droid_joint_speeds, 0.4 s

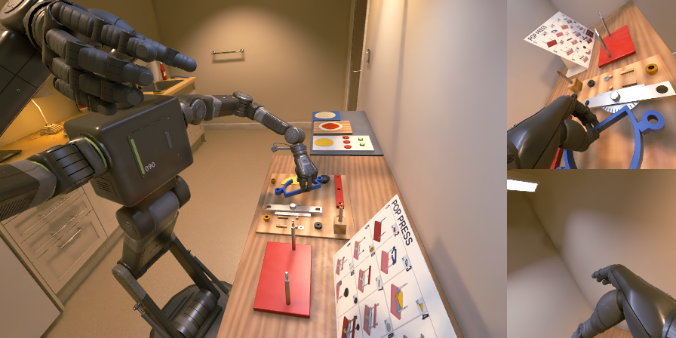R joints 116 54 -62 111 -132 96 -59, 490 -270 686, 85 35 -39, 45 -88 19, 96, tips 15 -12 123, 21 106 124, 4 106 125, -13 107 122, -28 104 102. L joints -6 77 -16 99 101 -42 -46, 369 415 67, 0 0 -100, -73 68 0, 1, tips 15 -40 124, 24 -56 126, 6 -56 125, -10 -43 55, -22 -42 51. Torso joints 382. Base. Camera 693 -460 716, -47 73 -50, 87 49 -10

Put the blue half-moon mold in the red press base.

[0.00, 0.00, 0.00, 0.00, 0.00, 0.00, 0.00, 0.00, 0.000, 0.000, 0.000, 0.000, 0.000, 0.000, 0.000, 0.000, 0.000, 0.000, 0.000, 0.000, 0.000, 0.000, 0.000, -0.01, 0.03, 0.01, 0.02, 0.01, 0.00, 0.01, 1.00, 0.000, 0.000, 0.000, 0.000, 0.000, 0.000, 0.000, 0.000, 0.000, 0.000, 0.000, 0.000, 0.000, 0.000, 0.000, 0.000, 0.000, 0.000, 0.000]
